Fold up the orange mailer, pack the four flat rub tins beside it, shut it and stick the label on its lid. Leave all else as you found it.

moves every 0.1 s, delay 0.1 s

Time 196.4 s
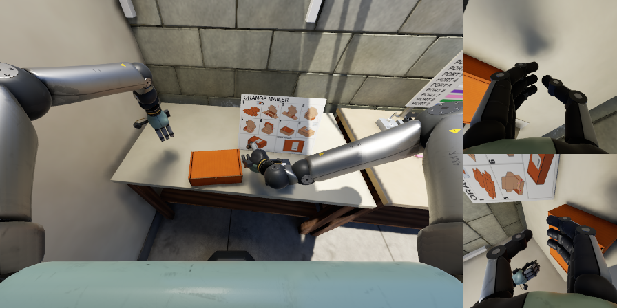C553 R520634363472548583503587451024t500478645i523520646m500520646r477520647e608554311 L418636389496599510451489586005t500512644i523489646m500489646r477490646e402538314 E500552

L494497501501506501500t500501500
R501498499502500500500
hold
hold
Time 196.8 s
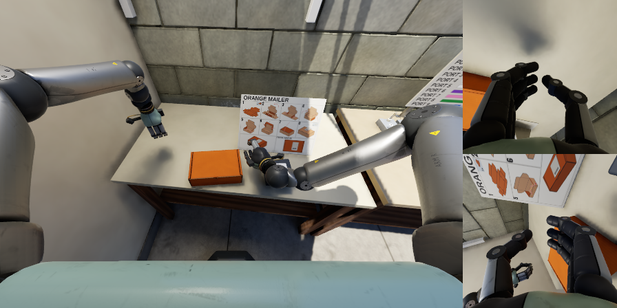C553 R521634367472541587513591461024t500478645i523520646m500520646r477520647e605556313 L413635392496599512464488592006t500513644i523489646m500489647r477490646e401538313 E500552

B499500499
L500500499 B492500491
B478500477
R501498495 B463501462
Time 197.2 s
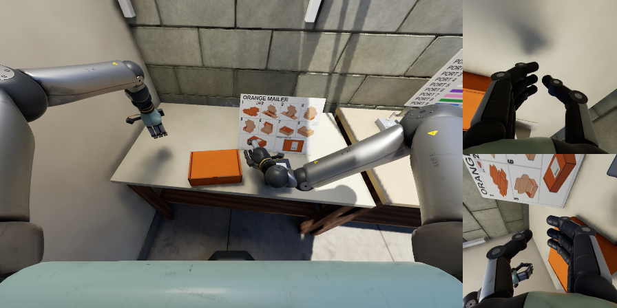C553 R521634367472541587513591461024t500478645i523520646m500520646r477520647e605556312 L413635391496599512464488592006t500513644i523489646m500489647r477490646e401538312 E500552

B451501450
B445501444
B446502444
B452502450
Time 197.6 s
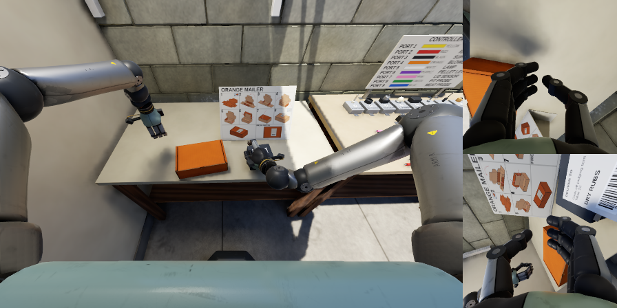C553 R521633366472540587513591462024t500478645i523520646m500520646r477520647e605556313 L413634391496599512464487592006t500513644i523489646m500489647r477490646e400538312 E500552

B461501459
B477500475
B491500490
hold
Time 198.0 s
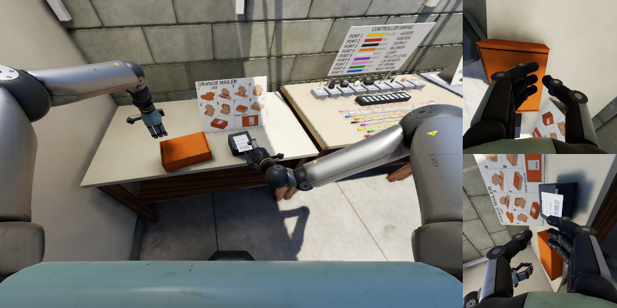C552 R521634368472540587513592462024t500478645i523520646m500520646r477520647e605556315 L413634393495599512464487592006t500513644i523489646m500489647r477490646e401539316 E500552

hold
hold
hold
hold
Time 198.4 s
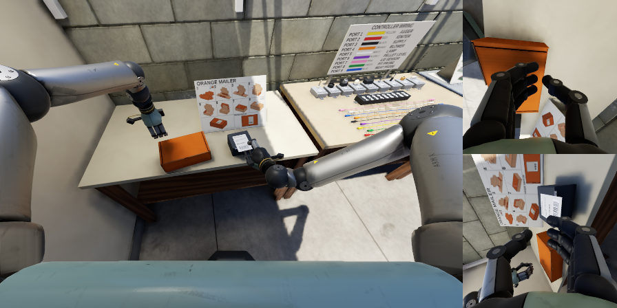C553 R521634367472541587513591461024t500478645i523520646m500520646r477520647e605556312 L413636392496599511464488592006t500513644i523489646m500489647r477490646e401538312 E500552

hold
hold
hold
hold
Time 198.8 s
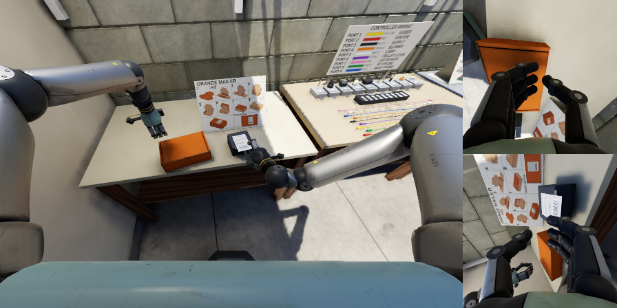C553 R521634367472540587513591462024t500478645i523520646m500520646r477520647e605556313 L413635392496599512464487592006t500513644i523489646m500489647r477490646e401538314 E500552

R503515500e502518497
R505529502e505537493
R503532505e505539490
R501528509e503534490
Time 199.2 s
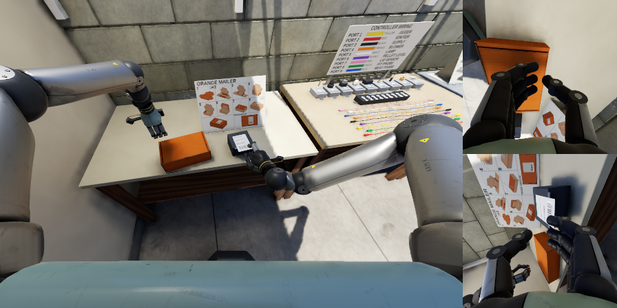C553 R522641368472541587513591461024t500478645i523520646m500520646r477520647e606564312 L413635392496599512464487592006t500513644i523489646m500489647r477490646e401538313 E500552

R498525511e500529492
R497520511e498524494
R497511506e498515496
R499503501e499504499
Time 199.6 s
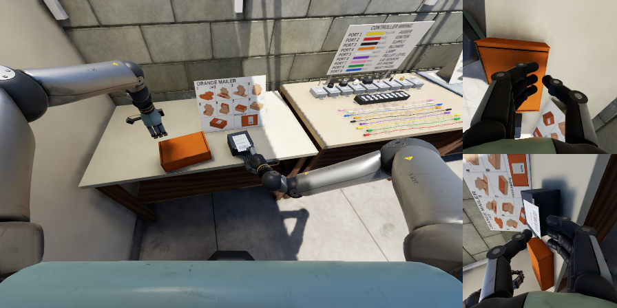C553 R521652373472540587513591462024t500478645i523520646m500520646r477520647e606577308 L413635392496599512464487592006t500513644i523489646m500489647r477490646e401538313 E500552

hold
hold
hold
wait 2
R501498498
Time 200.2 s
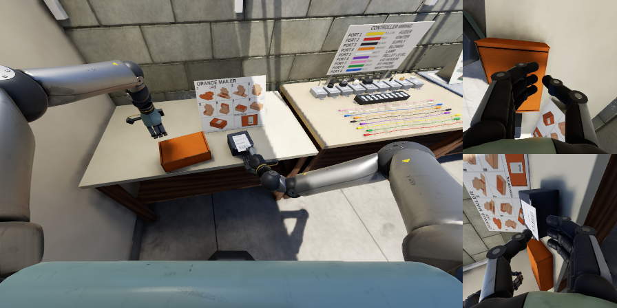C553 R521653374472540587513591462024t500478645i523520646m500520646r477520647e606578308 L413635392496599512464487592006t500513644i523489646m500489647r477490646e401538313 E500552

hold
hold
hold
R496501508500501500500e498506499
R492502516e495511499
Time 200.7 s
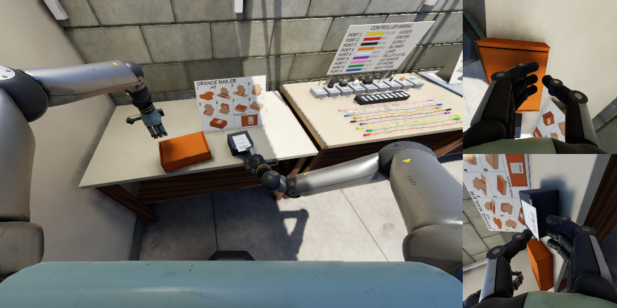C553 R521653374472540587513591462024t500478645i523520646m500520646r477520647e606578308 L413635392496599512464487592006t500513644i523489646m500489647r477490646e401538313 E500552

R492503518500501500500e494510500
R494502516
R497501509
hold
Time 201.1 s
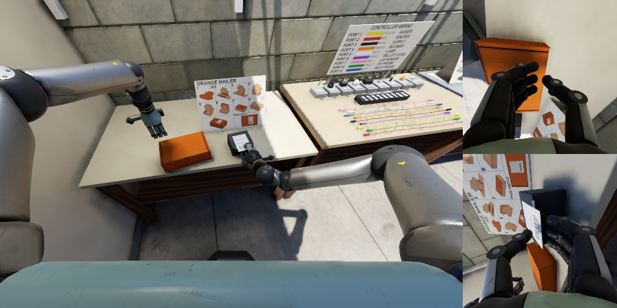C553 R518654381473540587512591461024t500478645i523520646m500520646r477520647e604582308 L413635392496599512464487592006t500513644i523489646m500489647r477490646e401538313 E500552

hold
hold
Rt500505501m500497501
Rt500507500m500493498
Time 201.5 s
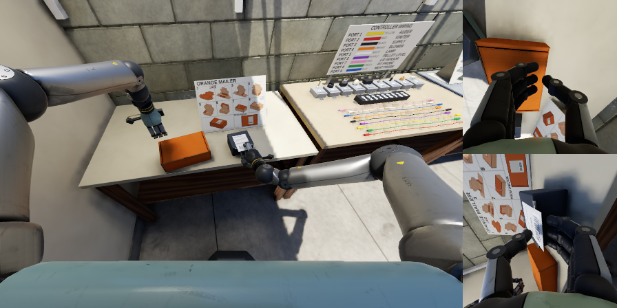C553 R518654382473540587512591461024t500478645i523520646m500520646r477520647e603582308 L413635392496599512464487592006t500513644i523489646m500489647r477490646e401538313 E500552

Rt500507499
Rt500508498m500493498
Rt500508498m500494498
Rt500508499m500494498
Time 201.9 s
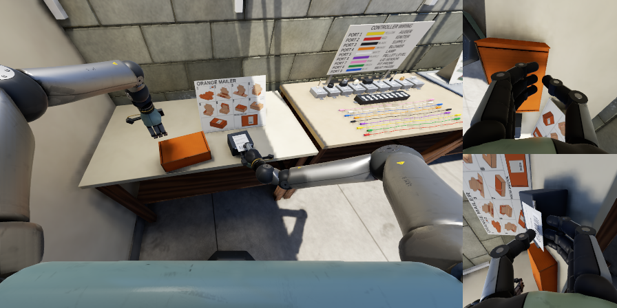C553 R518654382473540587512591461011t500485645i523520646m500513645r477520647e603582308 L413635392496599512464487592006t500513644i523489646m500489647r477490646e401538313 E500552

Rt500507499m500494498
Rt500506498m500495498
Rt500507497m500495498
Rt500508497m500495498
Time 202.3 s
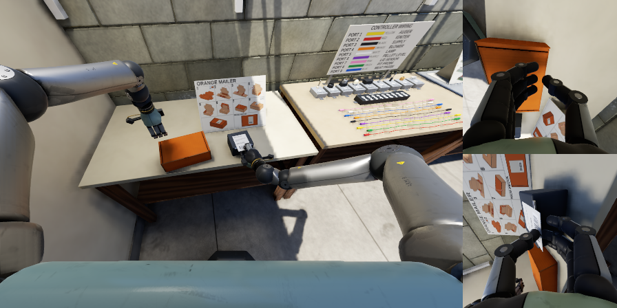C553 R518654382473540587512591461000t500492644i523520646m500508643r477520647e603582308 L413635392496599512464487592006t500513644i523489646m500489647r477490646e401538313 E500552

hold
Rt500507498
Rt500507498
hold
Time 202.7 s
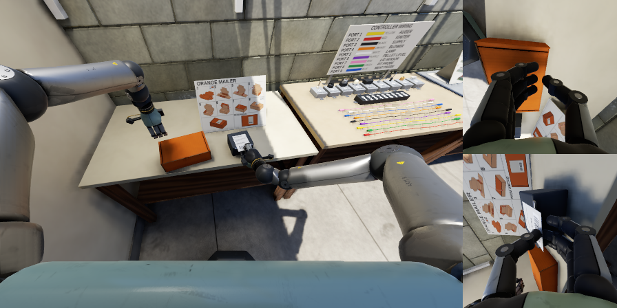C553 R518654382473540587512591462000t500493643i523520646m500509644r477520647e603582308 L413635392496599512464487592006t500513644i523489646m500489647r477490646e401538313 E500552

Rt500508497
R501500498
hold
hold
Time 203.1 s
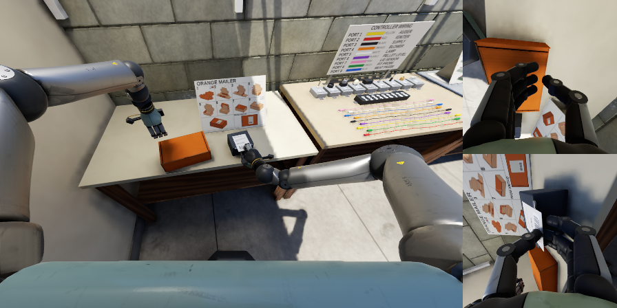C553 R518654382473540587512592462000t500494644i523520646m500510644r477520647e603582308 L413635392496599512464487592006t500513644i523489646m500489647r477490646e401538313 E500552

R501498498499500500500
R500495499498500500500
R499491501496500499500
R499487503494500498500
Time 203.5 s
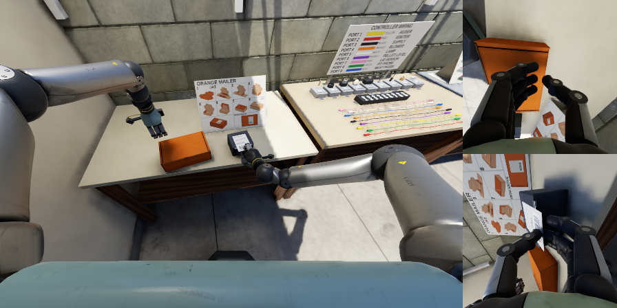C553 R518653382473542587512591460000t500495644i523520646m500510644r477520647e604581308 L413635392496599512464487592006t500513644i523489646m500489647r477490646e401538313 E500552

R499484505493500498500
R498481507493500498500
R498480507494500498500
R498478508494500498500
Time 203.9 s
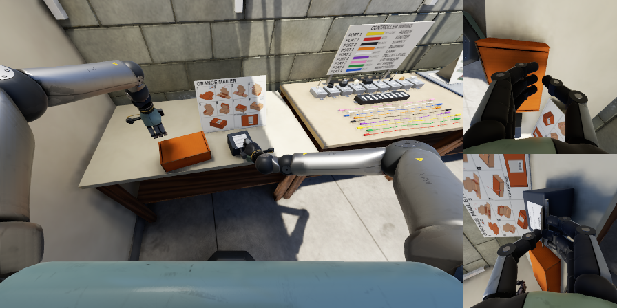C553 R517647384475551582515586452000t500495644i523520646m500509644r477520647e607577308 L413635392496599512464487592006t500513644i523489646m500489647r477490646e401538313 E500552

R498476509494500498500
R497476509495500498500t500500498
R497476509495500499500t500499498e492489508
R497475508496500499500t500498498e491486509
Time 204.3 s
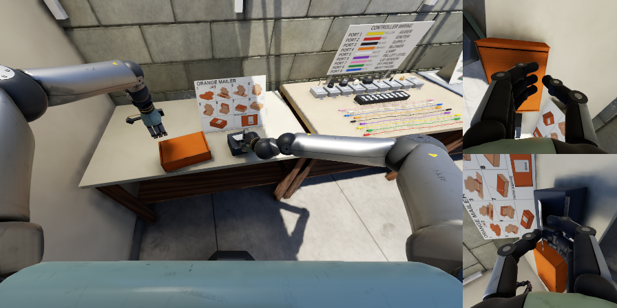C553 R516638388476558578517582445000t500495644i523520646m500509644r477520647e607573309 L413635392496599512464487592006t500513644i523489646m500489647r477490646e401538313 E500552

R492474504t500500498
R483476500499500499500t500502498
R468486497499499499500t500506498
R455496495
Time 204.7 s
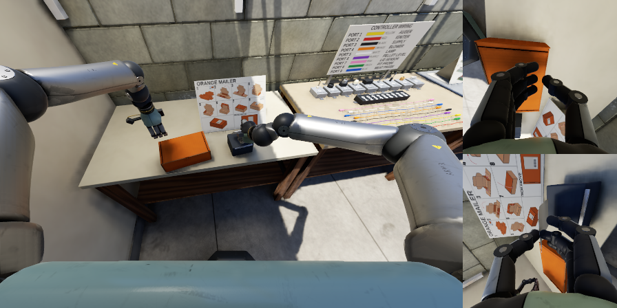C553 R512627390477561576518579442000t500492643i523520646m500507643r477520647e603568313 L413635392496599512464487592006t500513644i523489646m500489647r477490646e401538313 E500552

R450502494500499500500
R450503493500498500500
R449502492
R450501493501499500500
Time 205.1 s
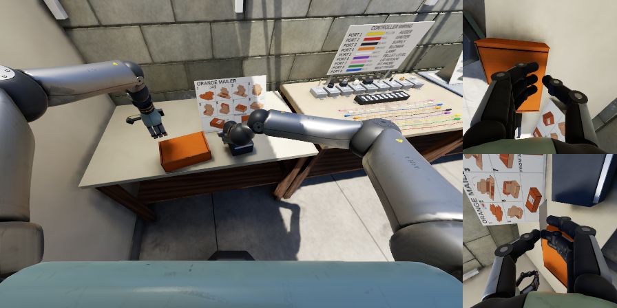C553 R491627388475562575520579441000t500493643i523520646m500508643r477520647e586571320 L413635392496599512464488592006t500513644i523489646m500489647r477490646e401538313 E500552

R451502493501498500500
R451502493
R450502493500499501500
R450502493500498501500
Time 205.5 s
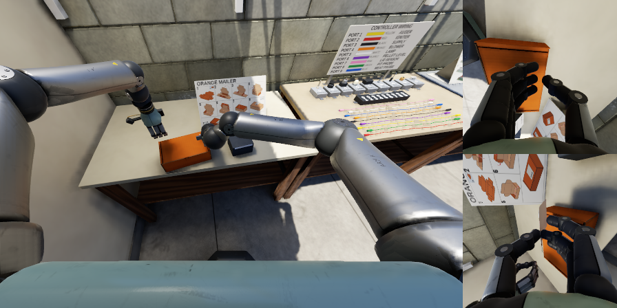C553 R468629386474561574521579442000t500493643i523520646m500508643r477520647e565574323 L413635392496599512464487592006t500513644i523489646m500489647r477490646e401538313 E500552

R451501493
R456501493500499500500
R473500495
R492499497
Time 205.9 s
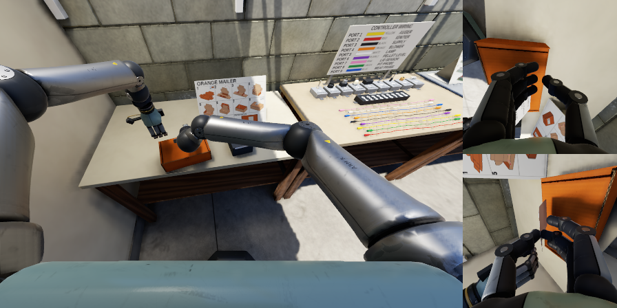C553 R447630383472562574522579442000t500493643i523520646m500508643r477520647e545575321 L413635392496599512464487592006t500513644i523489646m500489647r477490646e401538313 E500552

hold
hold
hold
hold
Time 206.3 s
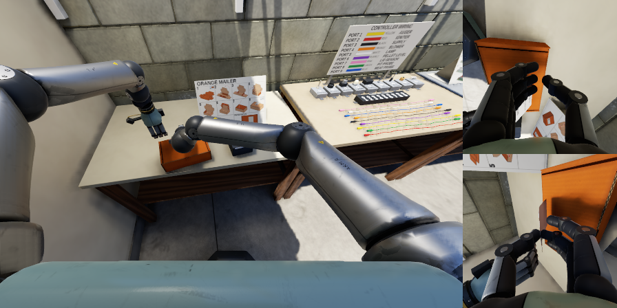C553 R444630383472562574522579442000t500493643i523520646m500508643r477520647e543575321 L413635392496599512464487592006t500513644i523489646m500489647r477490646e401538313 E500552

R500498499
hold
hold
hold
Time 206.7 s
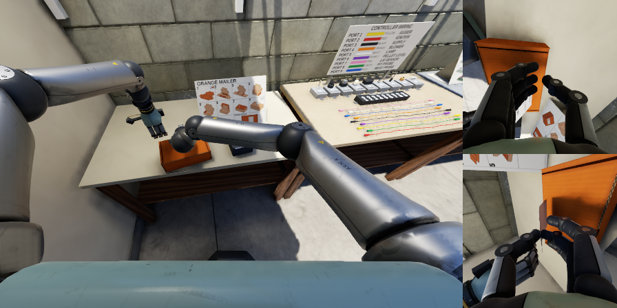C553 R444630383472562574522579443000t500493643i523520646m500508643r477520647e543575321 L413635392496599512464487592006t500513644i523489646m500489647r477490646e402538313 E500552

R500505503 L508505502499500500500
R499511505 L514511505498500499500
R501515501 L516514506498500499500
R503516495500499500500 L515514506498500500500e524521513
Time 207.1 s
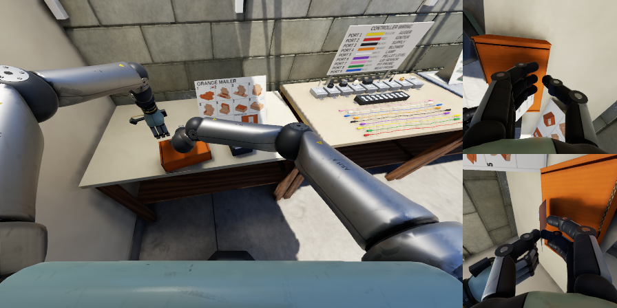C553 R444633384472562574522579442000t500493643i523520646m500508643r477520647e542575321 L416638393496599510464489593006t500513644i523489646m500489647r477490646e405540316 E500552

R504515490 L515513506498500500500
R505515488 L518513506498500499500
R505513490 L529512507
R504510493 L538510507
